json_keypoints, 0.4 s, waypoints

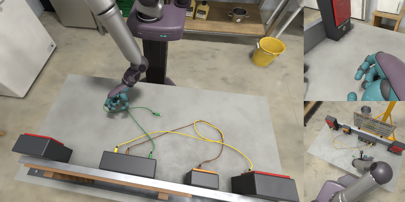R 524 -61 95, 57 14 -81, 23 -97 -1, 13, tips 17 27 106, 18 67 108, 6 43 74, -10 41 66, -22 39 59. Base. Camera 814 176 772, -47 -12 -87, -19 98 -3
{"arm": {"points": [454.8, -77.7, 191.9, 519.7, -44.9, 95.0, 527.3, -77.2, 94.8], "thumb": [17.4, 27.0, 106.1], "index": [17.5, 67.0, 107.5], "middle": [6.2, 43.4, 74.3], "ring": [-10.2, 40.5, 65.7], "little": [-21.5, 39.0, 59.3]}, "base": [0.0, 0.0, 0.000]}

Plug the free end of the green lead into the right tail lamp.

{"arm": {"points": [449.3, -52.0, 184.1, 497.1, 2.7, 87.1, 516.3, -24.4, 87.0], "index": [17.8, 66.6, 107.6], "middle": [6.2, 43.3, 73.5], "little": [-20.7, 39.1, 58.9]}, "base": [0.0, -0.1, 0.000]}
